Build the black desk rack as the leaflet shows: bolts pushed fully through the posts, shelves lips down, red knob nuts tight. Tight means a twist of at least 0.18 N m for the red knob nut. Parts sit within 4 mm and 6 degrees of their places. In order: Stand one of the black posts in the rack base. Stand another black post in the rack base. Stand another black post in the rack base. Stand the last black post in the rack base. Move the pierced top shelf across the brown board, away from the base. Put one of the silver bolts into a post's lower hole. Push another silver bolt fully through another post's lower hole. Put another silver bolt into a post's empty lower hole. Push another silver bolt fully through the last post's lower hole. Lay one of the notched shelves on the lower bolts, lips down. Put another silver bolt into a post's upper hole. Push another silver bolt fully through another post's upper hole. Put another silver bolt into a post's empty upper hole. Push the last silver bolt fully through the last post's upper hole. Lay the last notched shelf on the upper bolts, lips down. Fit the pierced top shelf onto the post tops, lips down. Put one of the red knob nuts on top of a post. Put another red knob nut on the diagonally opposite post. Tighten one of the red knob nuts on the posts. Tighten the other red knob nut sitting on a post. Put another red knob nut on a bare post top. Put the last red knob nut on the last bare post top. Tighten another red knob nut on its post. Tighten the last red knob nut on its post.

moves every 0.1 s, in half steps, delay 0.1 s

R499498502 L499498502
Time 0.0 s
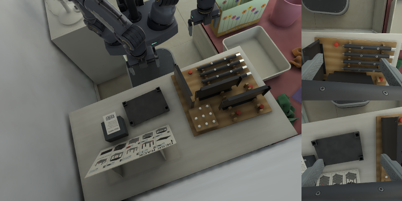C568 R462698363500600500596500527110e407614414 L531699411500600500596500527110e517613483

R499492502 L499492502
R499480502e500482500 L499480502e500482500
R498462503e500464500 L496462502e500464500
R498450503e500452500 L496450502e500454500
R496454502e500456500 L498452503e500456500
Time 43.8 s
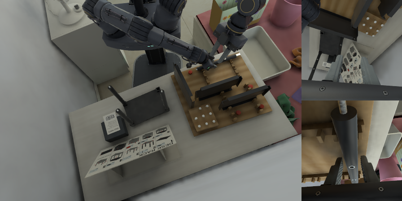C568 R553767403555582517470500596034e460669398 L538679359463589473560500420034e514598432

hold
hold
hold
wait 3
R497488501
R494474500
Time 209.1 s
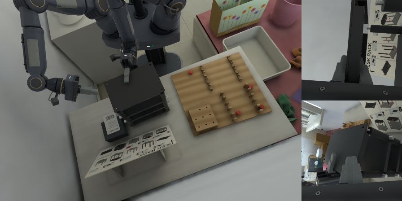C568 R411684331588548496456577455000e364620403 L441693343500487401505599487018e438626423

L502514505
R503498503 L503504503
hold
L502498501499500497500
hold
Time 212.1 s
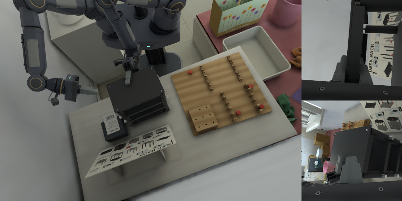C568 R411684331588548496456577455000e364620403 L441699344498478403509597477018e430637420

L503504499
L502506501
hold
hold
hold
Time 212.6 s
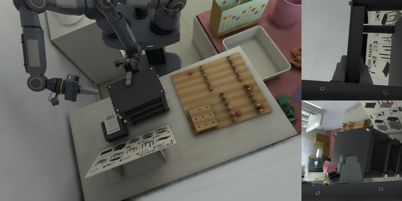C568 R411684331588548496456577455000e364620403 L441701343498478403509597477018e429639419

L501498503500500500514
hold
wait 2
L504498501
hold
L502500505499492502500
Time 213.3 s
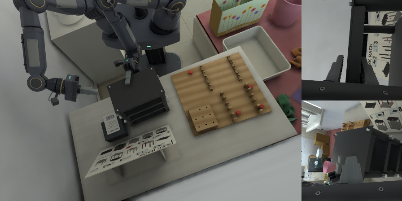C568 R411684331588548496456577455000e364620403 L441700343498477403509597477032e429639419

L500500511498478506500
L496502518497464509500
L495506526496452511500
L490510539495446513500
L484512552495444513500
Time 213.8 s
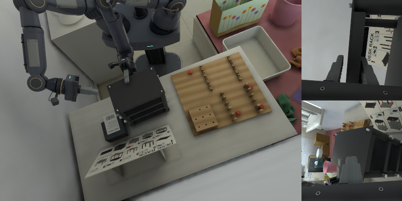C568 R411684331588548496456577455000e364620403 L440701346522476406509597477032e428639421

L481516559495446520508
L483518560498452529500e483522517
L491522554497460544500e493506514
L507524547494468557500
L527532544493470568500
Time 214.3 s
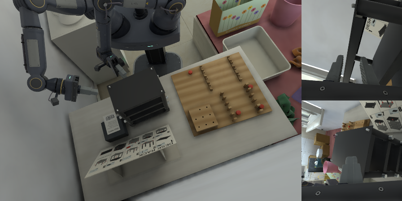C568 R411684331588548496456577455000e364620403 L435706360565485426497597477038e424644424

L548538545490472571500
L569548550485470571500
L583552553481466565500
L594558553478462560500
L599560550478460556500
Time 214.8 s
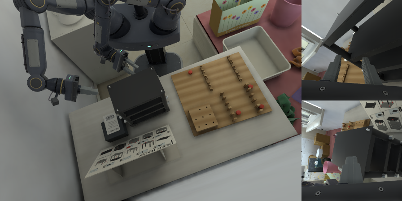C568 R411684331588548496456577455000e364620403 L449717372580524445450577459040e433633420

L601562545476458549500
L604564541474454542500e520492475
L604566537475452536500e510506472
L600564534474452531500
L602568530473450529500
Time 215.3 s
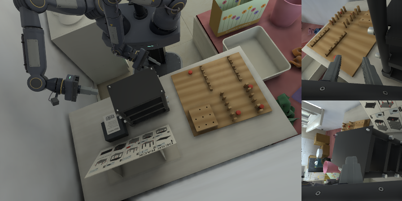C568 R411684331588548496456577455000e364620403 L474734383582548469447541425040e439629414

L599570525472450524500
L598572522472448520500
L592570522472448518500
L582564519474452514500
L569552516479460512500
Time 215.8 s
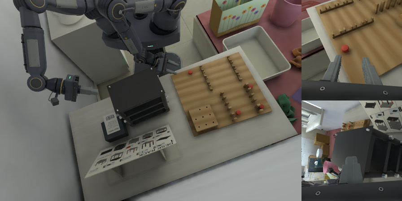C568 R411684331588548496456577455000e364620403 L500752389580560492483511402040e439640401

L545536510487472508500
L521514506
hold
L499498502500500500500
hold
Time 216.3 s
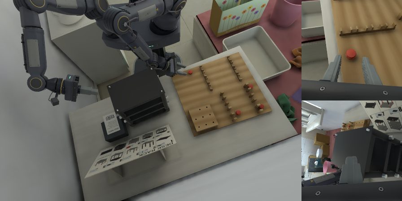C568 R411684331588548496456577455000e364620403 L510760392577564502503500400040e441648394

hold
L502500501
hold
L502502501
hold
hold
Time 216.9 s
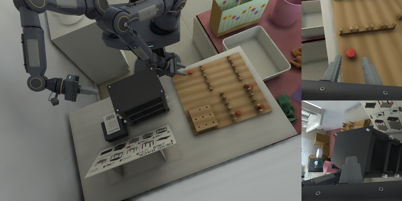C568 R411684331588548496456577455000e364620403 L510760391577564503503500400040e441648393

hold
L516510504
L528520504
L537526505
L535526504
L528522504
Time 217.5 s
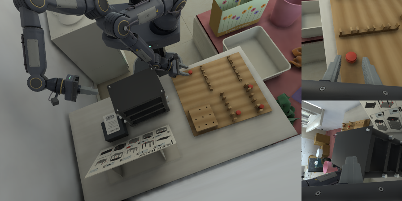C568 R411684331588548496456577455000e364620403 L513763392577564503503500400040e440654392

L518514502
hold
L504502501
hold
L501500503500500500460
hold
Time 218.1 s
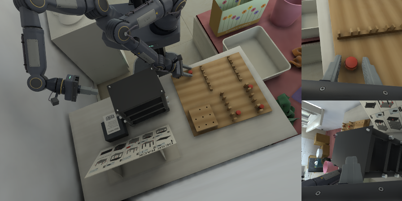C568 R411684331588548496456577455000e364620403 L518767392577564503503500400040e439660391

hold
hold
hold
hold
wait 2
L502480501
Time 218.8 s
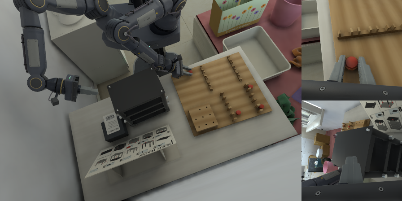C568 R411684331588548496456577455000e364620403 L518767392577564503503500400024e439660391

L502458501
L499434497499504502500
L496418494499506502500
L490400486501512504500
L483392475501516504500
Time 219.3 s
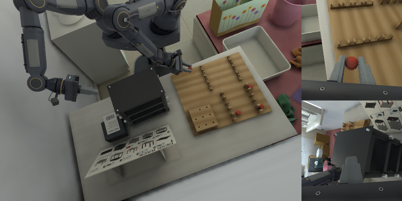C568 R411684331588548496456577455000e364620403 L517753391576565500500500400024e442645394

L479388465500520506500
L472386458502522507500
L466388452501524504500e594390582
L461390443499528504500e590410585
L455398441499532502500e579436575
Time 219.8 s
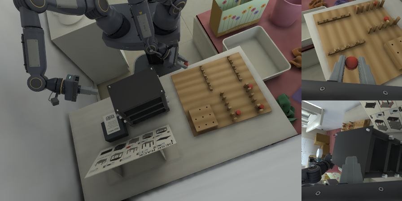C568 R411684331588548496456577455000e363620403 L510724380570570486481500402024e463611412

L446400436497534501500e574452567
L437406433496538499500e557468554
L428412429494544498500e544478543
L416422425493550495500e525486530
L408432425493552495500e510494520
